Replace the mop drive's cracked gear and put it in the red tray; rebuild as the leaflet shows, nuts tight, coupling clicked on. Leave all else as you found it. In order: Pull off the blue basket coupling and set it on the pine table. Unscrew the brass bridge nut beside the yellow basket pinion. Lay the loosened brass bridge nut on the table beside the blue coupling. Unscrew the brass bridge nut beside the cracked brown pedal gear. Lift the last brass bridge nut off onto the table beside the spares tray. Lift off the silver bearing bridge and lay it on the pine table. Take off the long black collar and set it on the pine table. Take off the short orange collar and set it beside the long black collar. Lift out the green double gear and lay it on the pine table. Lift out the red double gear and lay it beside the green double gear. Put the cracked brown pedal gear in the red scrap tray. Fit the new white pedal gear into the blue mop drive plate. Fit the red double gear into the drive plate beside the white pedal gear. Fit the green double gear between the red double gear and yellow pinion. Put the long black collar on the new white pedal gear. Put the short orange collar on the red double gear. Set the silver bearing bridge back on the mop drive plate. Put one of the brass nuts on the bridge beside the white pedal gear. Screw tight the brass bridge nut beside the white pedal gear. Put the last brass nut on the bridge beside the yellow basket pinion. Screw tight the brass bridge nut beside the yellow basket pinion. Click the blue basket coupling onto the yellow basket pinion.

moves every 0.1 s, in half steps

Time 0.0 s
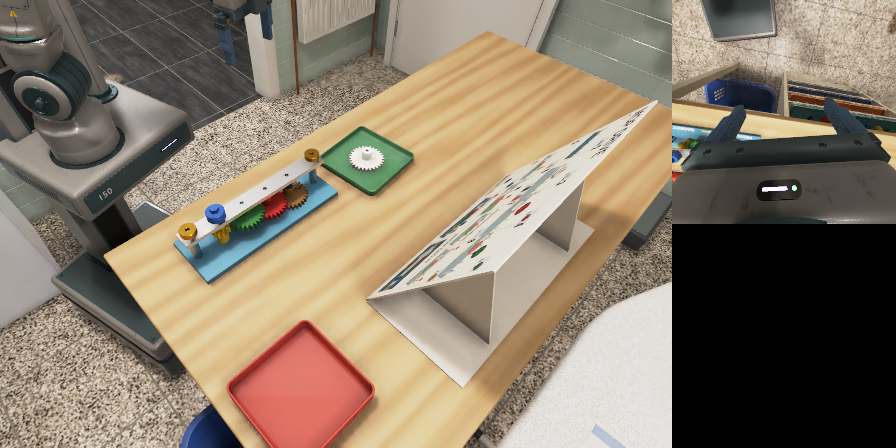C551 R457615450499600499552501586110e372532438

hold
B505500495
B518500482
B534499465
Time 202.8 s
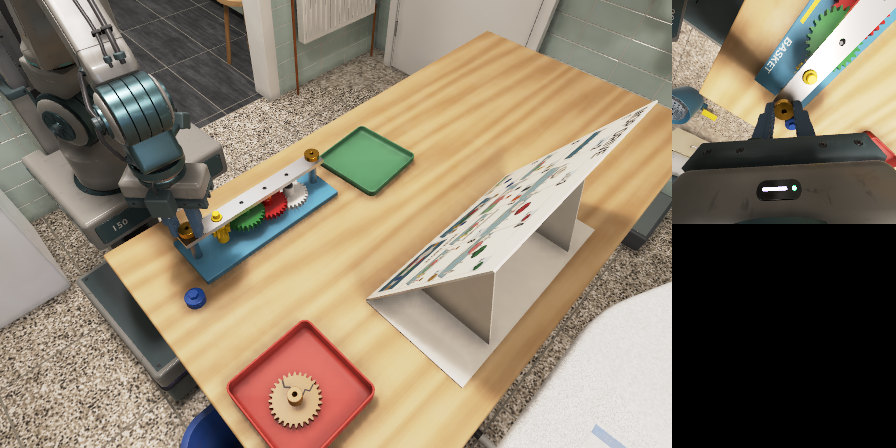C551 R442635348500600499599500487025e392533407

R499504504503624499500
R499504502503626499500
R501504503504626499500
R501504503504624499500
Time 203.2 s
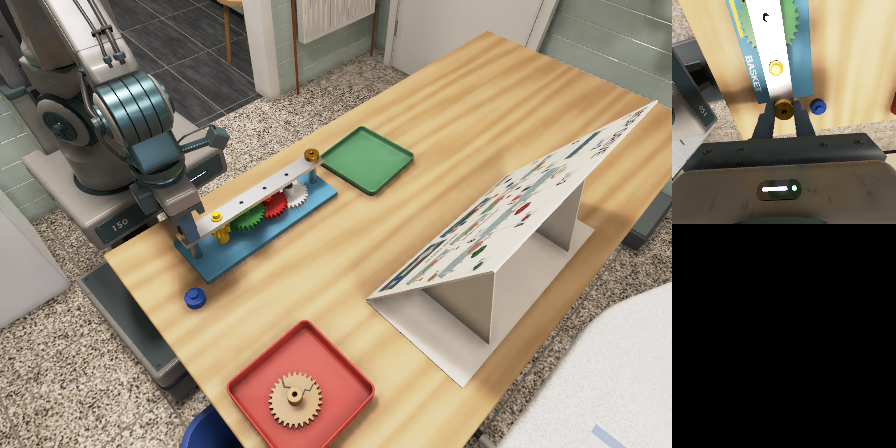C551 R442635348500600499554500416025e392533407

R501504503503624499500
R499504502502624501500
R499504502504616501500
R499504502503576499500
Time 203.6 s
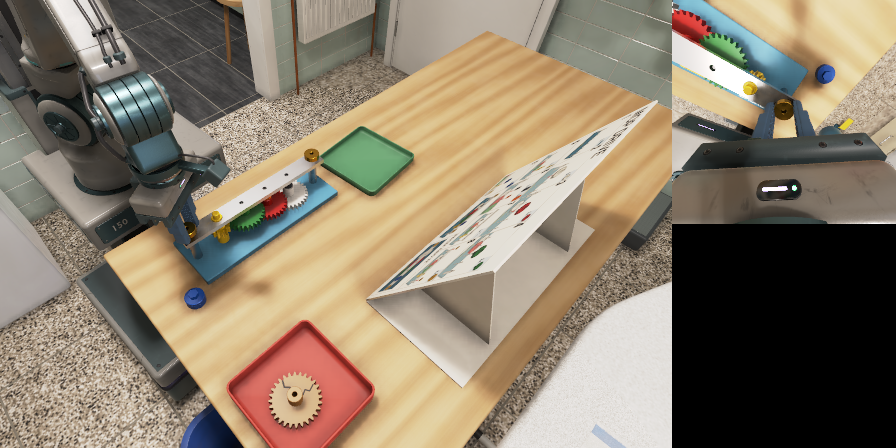C551 R442635348500600499473499404025e393533408

R499504502503532499500
hold
hold
R499504502502500501510
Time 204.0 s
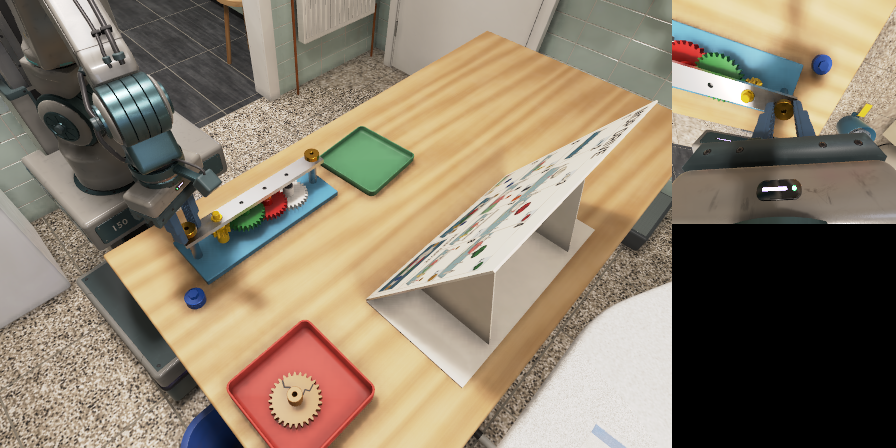C551 R442635348500600499459499409025e393533408

R499504502502500501509
hold
R500500500
R500498500501494498500
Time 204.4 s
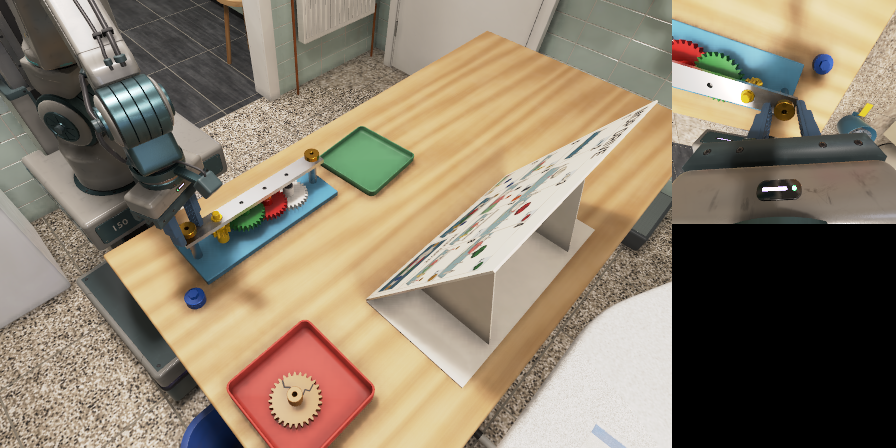C551 R442636348500600500459500409034e393533407

R500498500500454500500
R498498499500410500500
R498498499498386499500
R500500500498380499500
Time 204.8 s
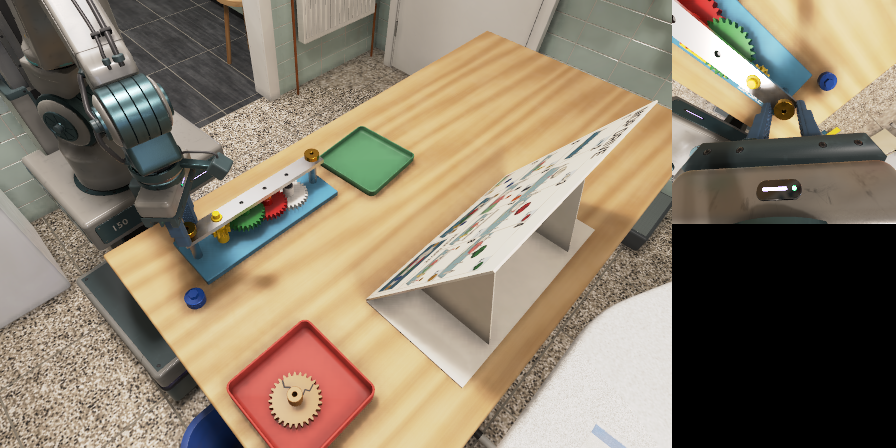C551 R442635348500600500510500400034e392533407

R500500500498380499500
R500500500500380500500
R500498500500380500500
R500498500498380499500
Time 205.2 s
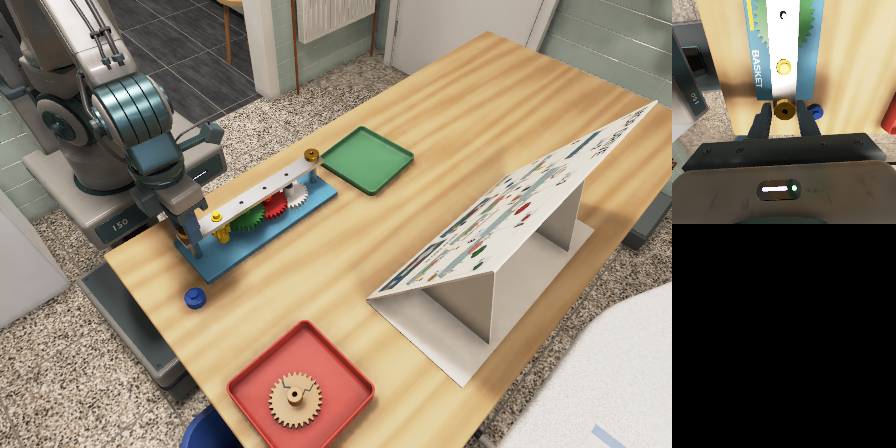C551 R442635348500600500581501441034e392533407

R502500501498380499500
R500500500498380499500
R500500500500380500500
R500500500500380500500
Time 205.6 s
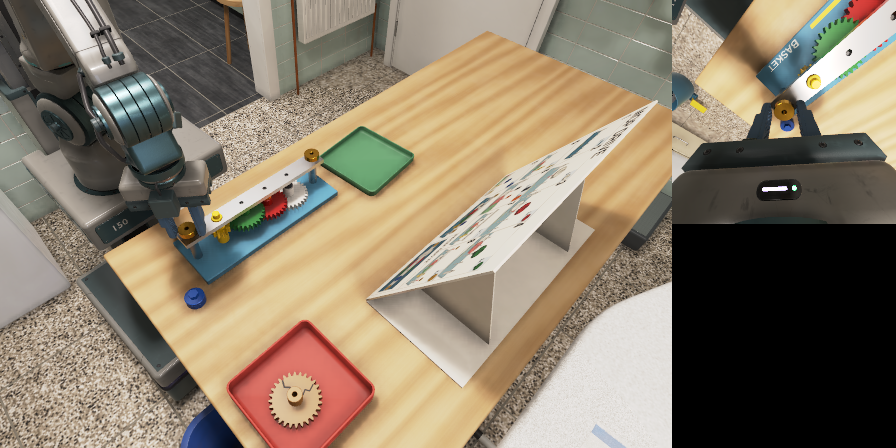C551 R442635348500600500598500522034e391533406

R500500500498380499500
R500500500498380499500
R500500500498380499500
R500500500500380500500
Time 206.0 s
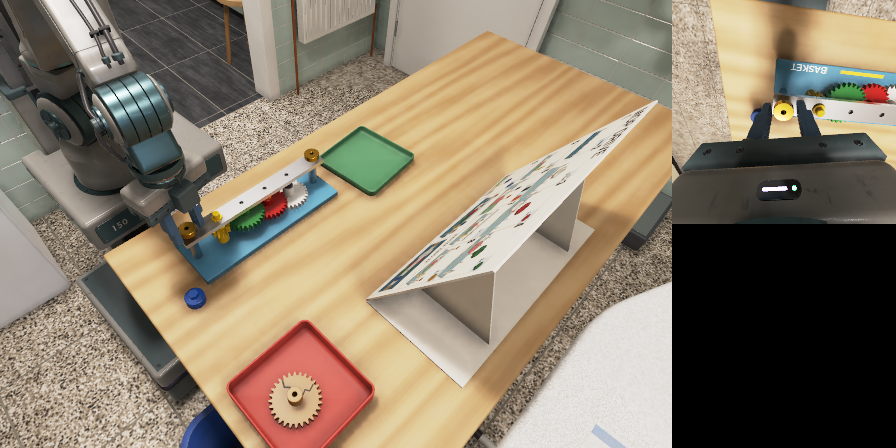C551 R442635348500600500548500588034e391532406

R500500500498380499500
R498500499498380499500
R500500500498380499500
R500500500498380499500
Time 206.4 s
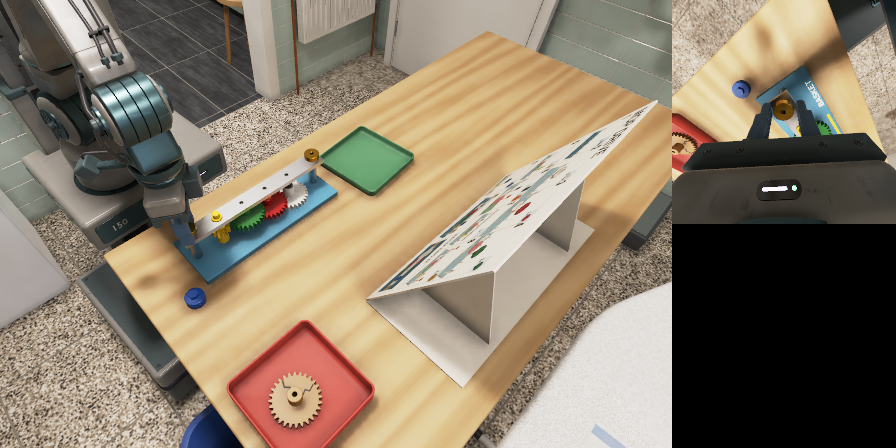C551 R442635348500600500466500594034e390532406

R500500500498380499500
R498500499498380499500
R500500500497380501500
R500498500497380501500
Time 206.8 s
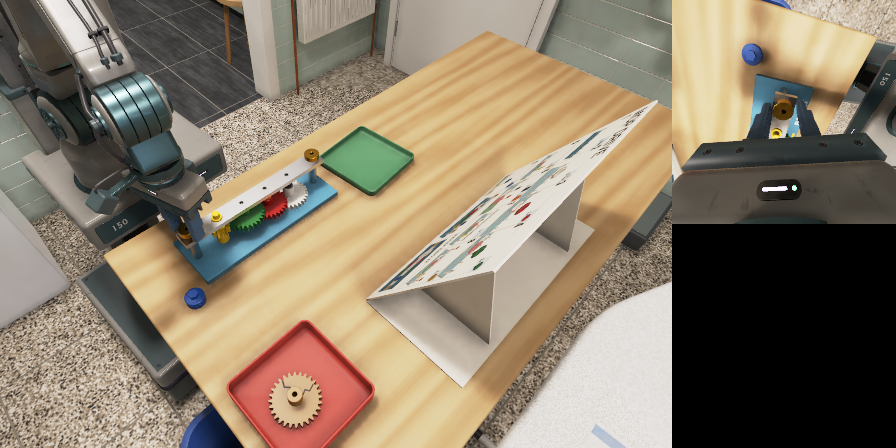C551 R442635348500600500407500537034e390532405

R500498500500380500500
R500500500500388500500
R500502500500428500500
hold
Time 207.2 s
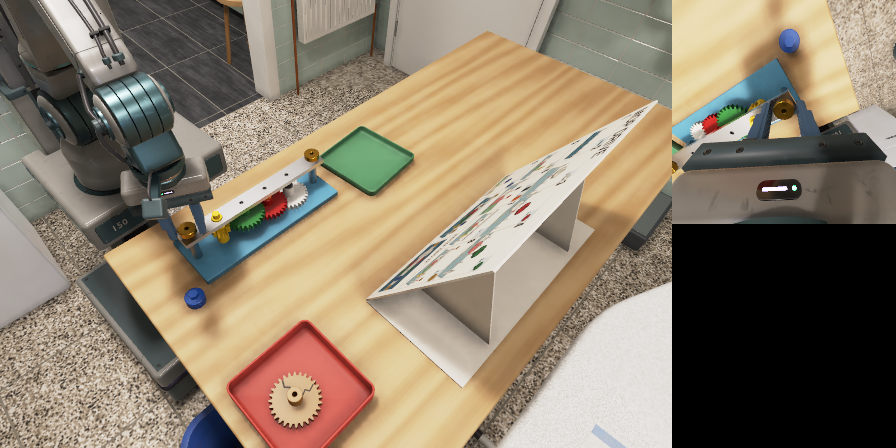C551 R442635348500600500406500466034e390532405

R500500500500496500500
hold
R500498500500500500466
hold
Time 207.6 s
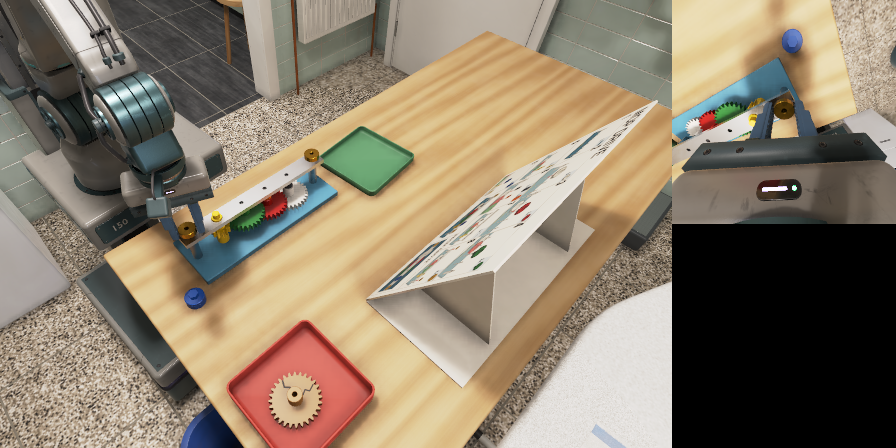C551 R442635348499600500407500464025e390532405

hold
hold
R500500500500508500500
R500500500500548500500
R498500499500590500500
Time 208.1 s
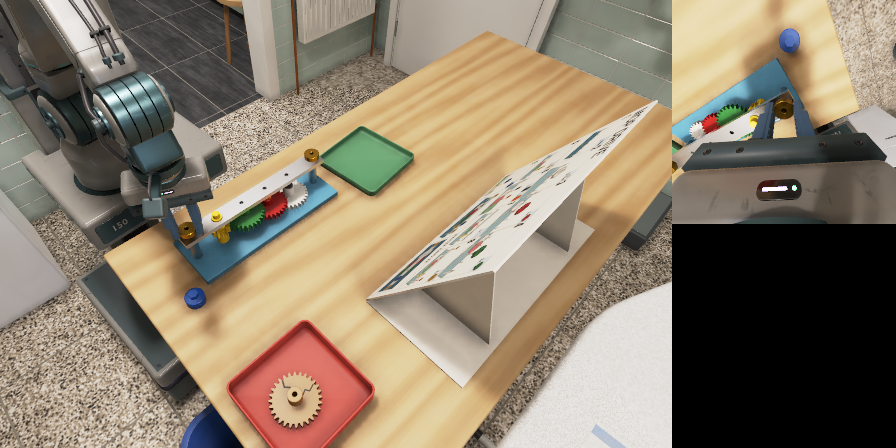C551 R442635348500600500403500476025e390532405

R498500499500614500500
R498500499500620500500
R498500499502620501500
R496500499502620501500
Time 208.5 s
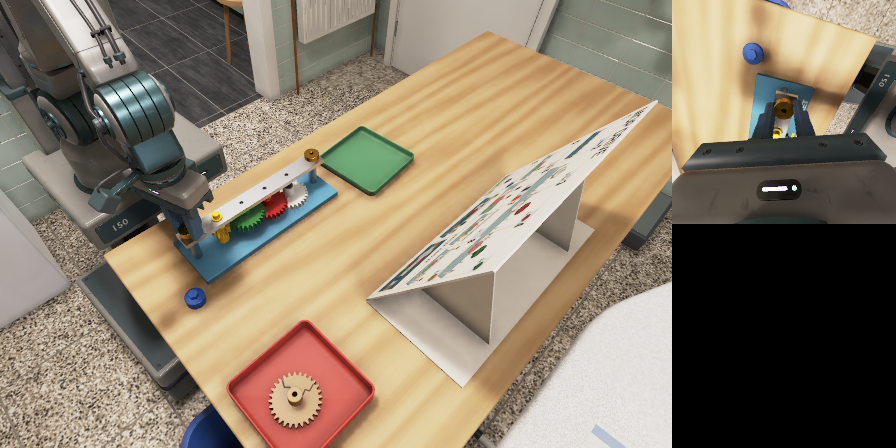C551 R442635348500600500411500546025e390532405

R496500499503620499500
R496500499503620499500
R496500499502620501500
R496500501502622501500e508500507
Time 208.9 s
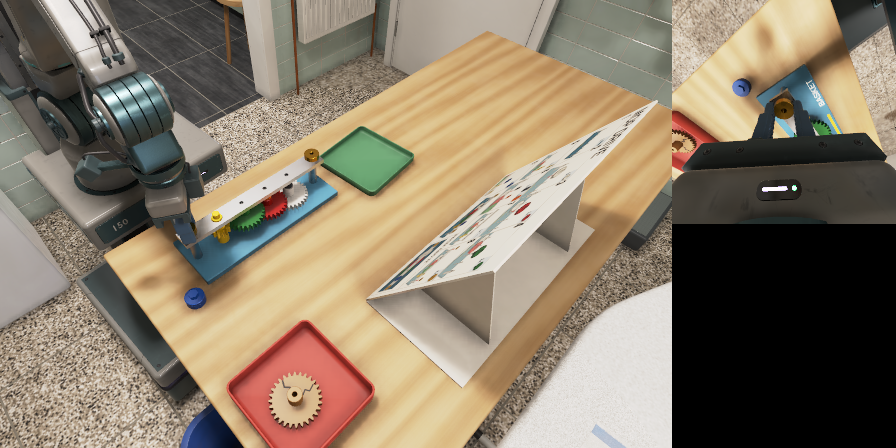C551 R442635348500600500485500599025e390532405

R496500501502622501500
R496500501504620501500
R496500501504620501500
R496500501504620499500
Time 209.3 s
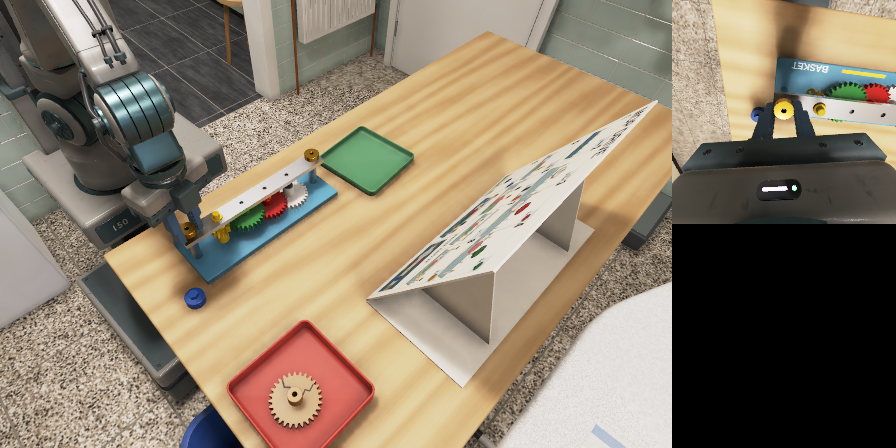C551 R442635347500600499565501576025e392532406

R496500501504620499500
R495500502504620499500
R497500503504620499500
R497500503503620499500
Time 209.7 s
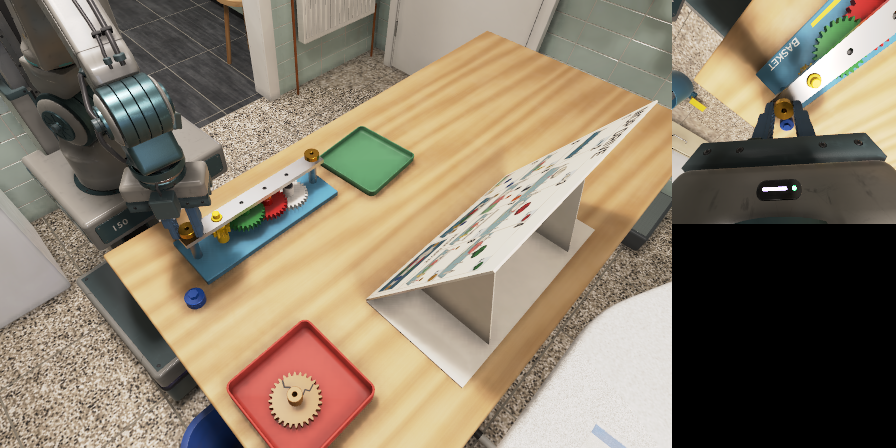C551 R442635347500600499599501513025e392532407

R497500503503620499500
R497502503503620499500
R497502503503620499500
R497502503504620499500
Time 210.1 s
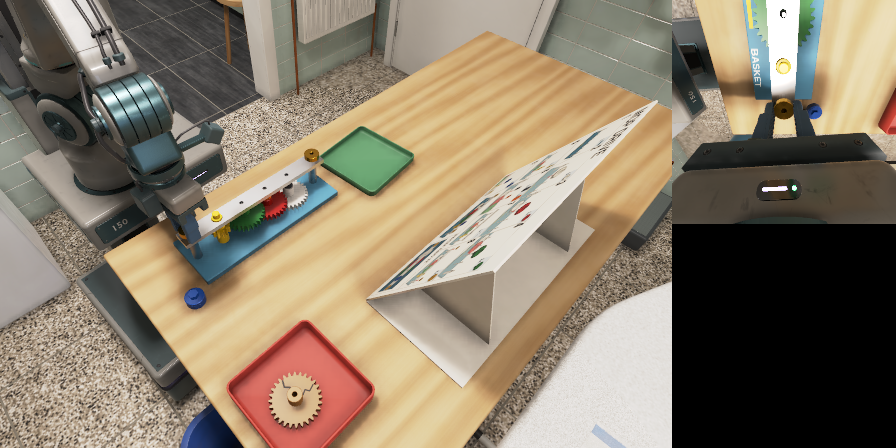C551 R442635347500600499575500434025e392532407

R499502504504620499500
R499502504503620499500
R499502502502620501500
R499502502504614501500
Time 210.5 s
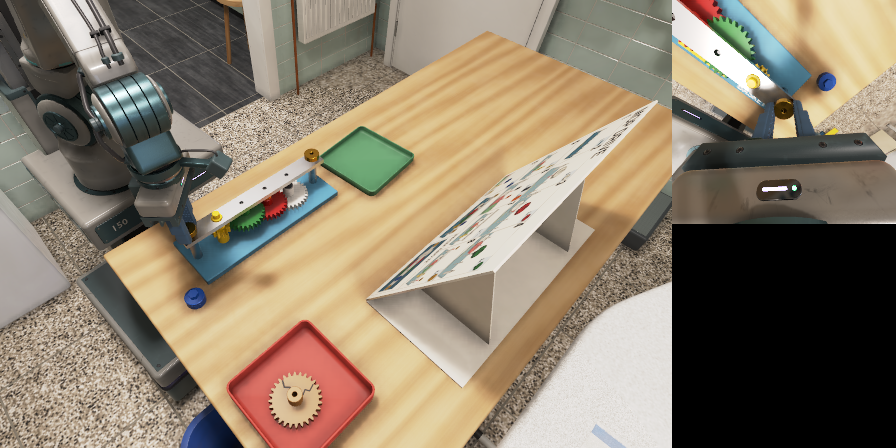C551 R442635348500600499490499401025e392532407

R499502502504574501500
R499502502503530499500
hold
hold
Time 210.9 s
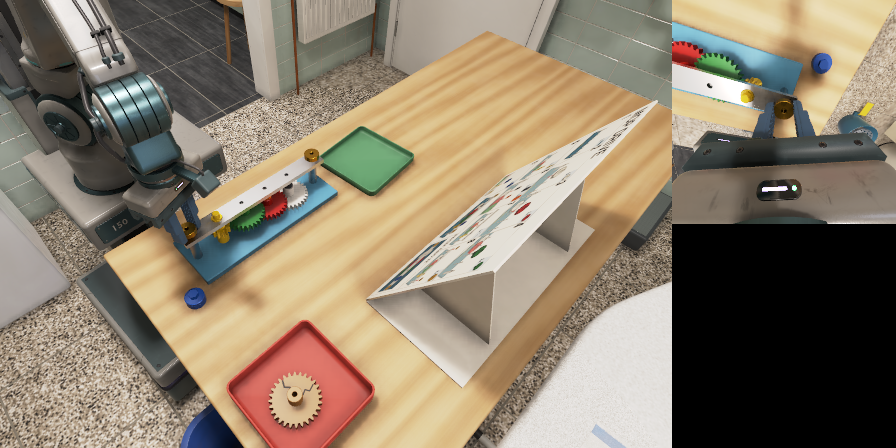C551 R442635348500600499458499409025e392532408

R497502501502500501510
R497502501502500501509
hold
R500500500
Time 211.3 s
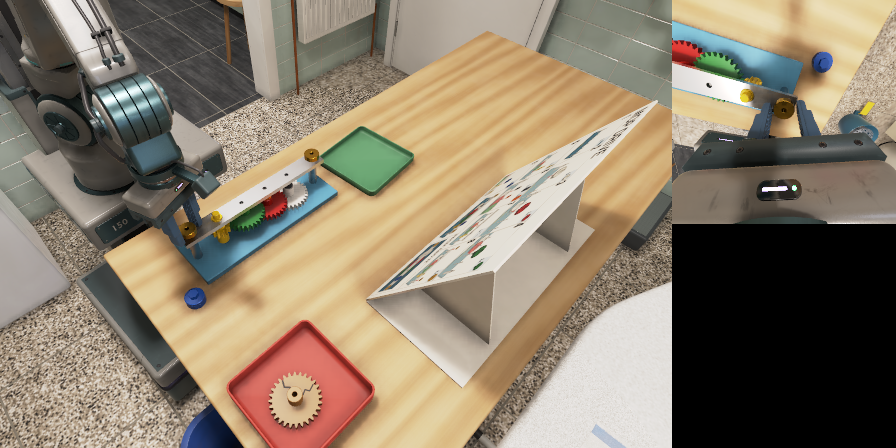C551 R442636348500600500458500409034e393533407

R500500500500492500500
R503498499500452500500
R503498499500408500500
R503500499499384497500
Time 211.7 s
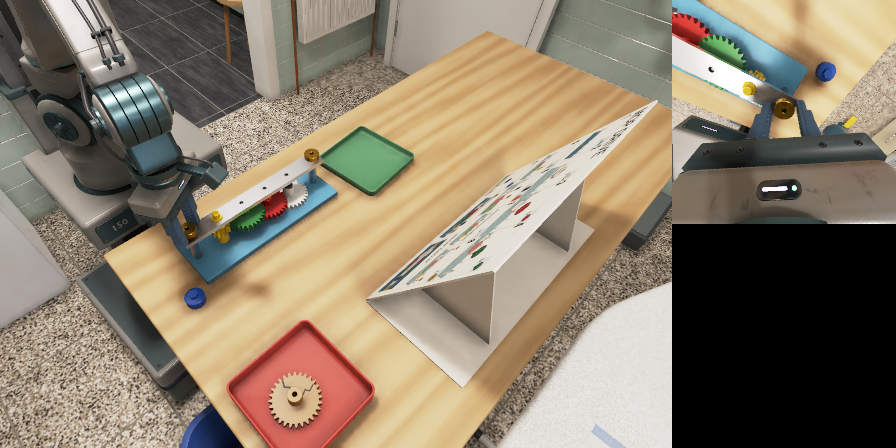C551 R442635348499600500488500401034e393533407

R500500500499382497500
R500500500498380499500
R500500500498380499500
R500500500498380499500
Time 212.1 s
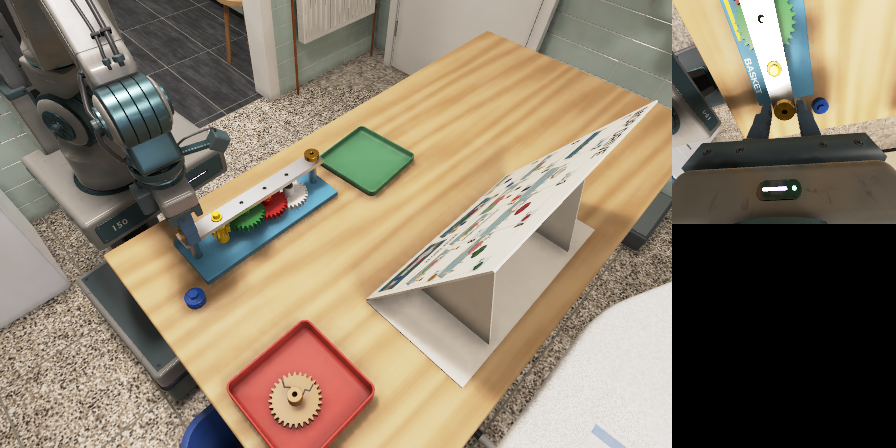C551 R442636348500600500566500425034e392533407

R498498499498380499500
R500500500498380499500
R500500500500380500500
R500500500500380500500
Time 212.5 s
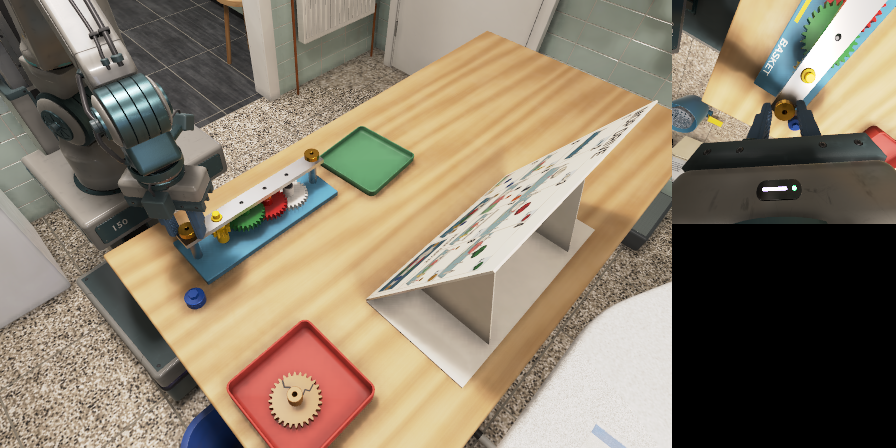C551 R442636348500600500600500500034e391532406

R500500500498380499500
R500500500498380499500
R500500500498380499500
R500500500498380499500
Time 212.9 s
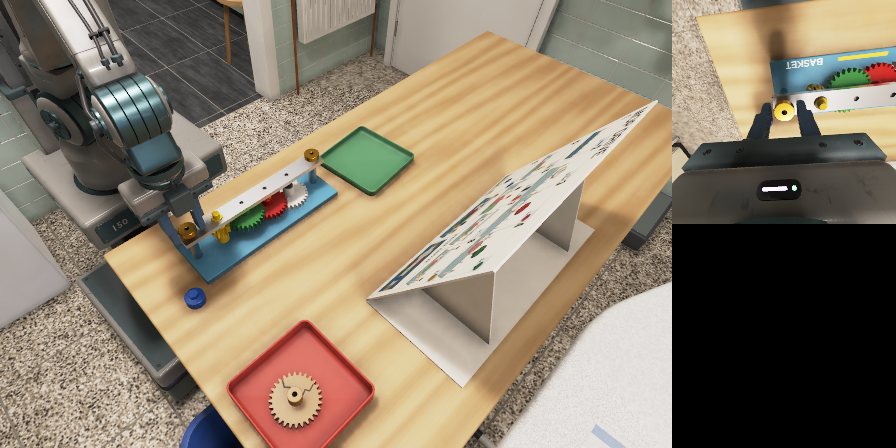C551 R442636348500600500566500575034e391532406

R500500500498380499500
R500498500498380499500
R500498500498380499500
R500500500498380499500
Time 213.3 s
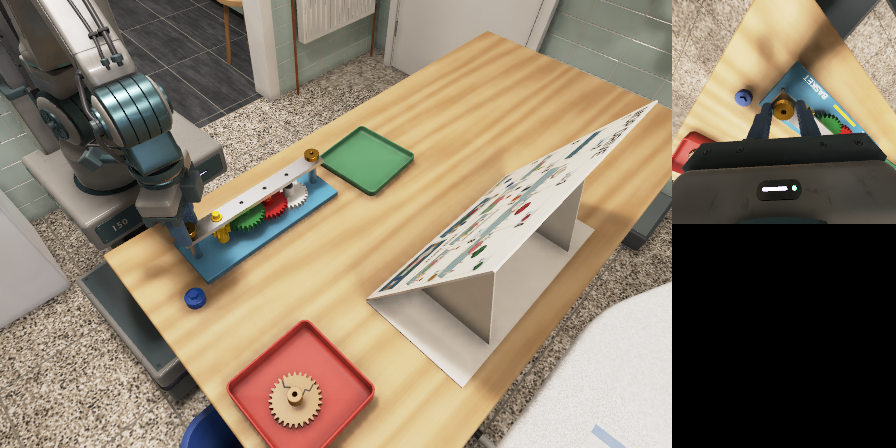C551 R442636348500600500498500600034e391532405

R500500500497380501500
R500500500497380501500
R500500500498382499500
R500500500498382499500
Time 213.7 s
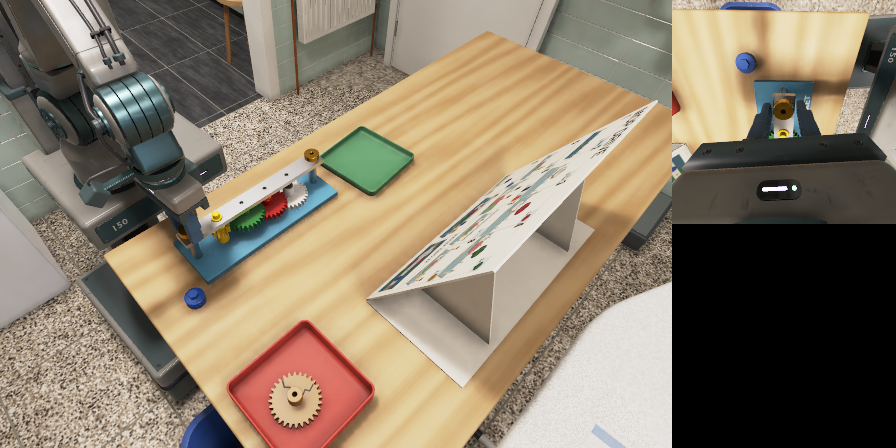C551 R442636348500600500418500557034e390532405

R498500499498380499500
R500500500500380500500
R500500500500388500500
R500500500500426500500
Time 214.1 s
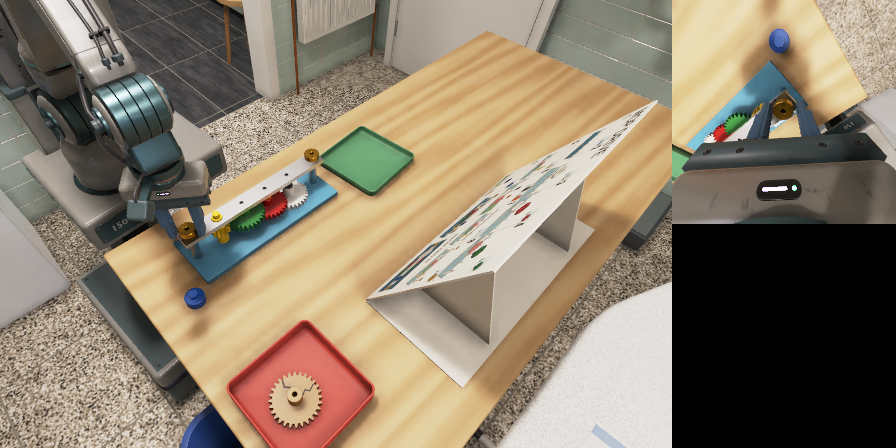C551 R442636348500600500402500478034e390532405

hold
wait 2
R502500501500500500466
hold
R500500500
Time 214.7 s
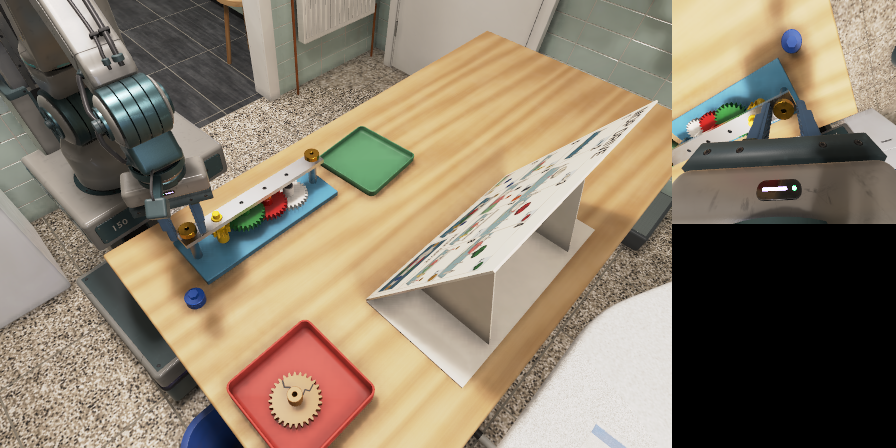C551 R442636348500600500406500465034e390532405

hold
hold
hold
R498500499500508500500
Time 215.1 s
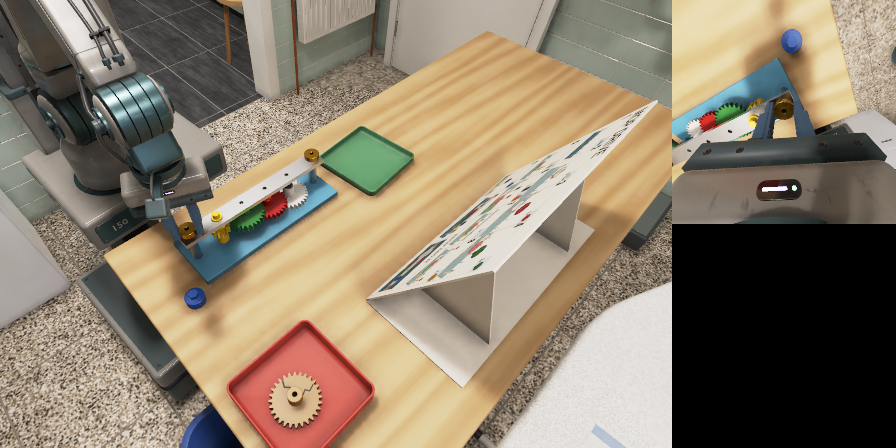C551 R442636348500600500406500465025e390532405

R498500499500548500500
R498500499500590500500
R498500499500616500500
R498500499502620501500
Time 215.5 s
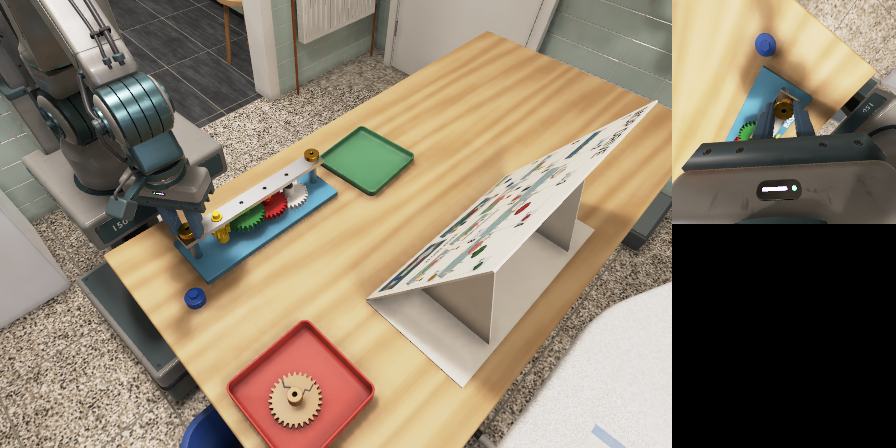C551 R442636348500600500404500527025e390532405

R498500499502620501500
R498500499502620501500
R498500499502622501500
R496500501503622499500
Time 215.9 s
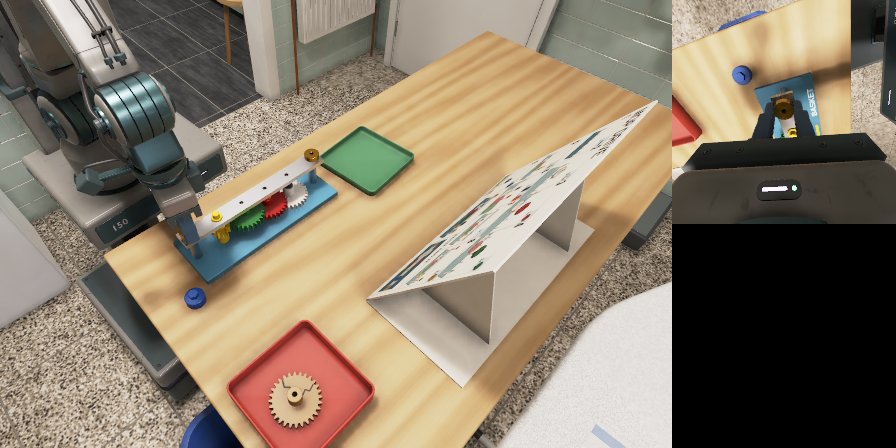C551 R442636348500600499456500590025e390532405

R496500501503622499500e506502506
R496500501503622499500
R496500501504622501500
R496500501504620501500
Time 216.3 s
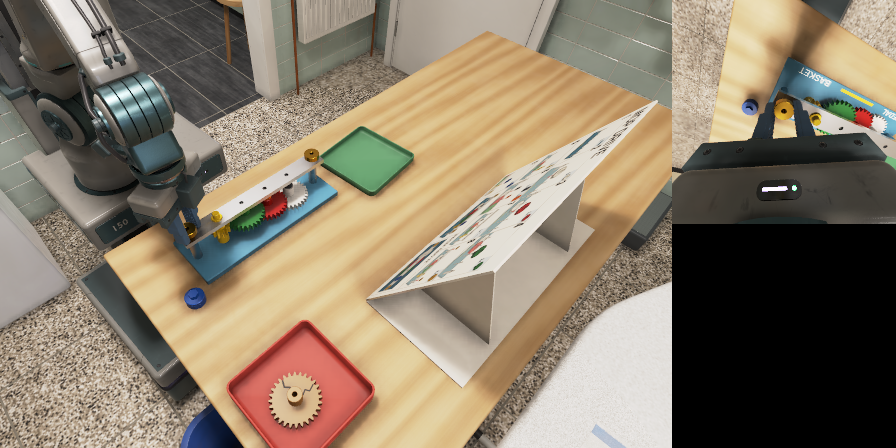C551 R442636348500600499528501596025e391533406

R496500501504620499500
R495500502504622499500
R497500503504622499500
R497500503504622499500
